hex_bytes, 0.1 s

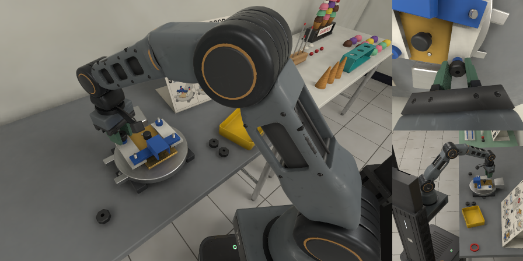R -209 431 403, 0 100 0, -48 0 -88, 30. Base. Camera 529, 1 71 70, 100 -2 0

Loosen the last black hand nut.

800800800800802535FED800800800
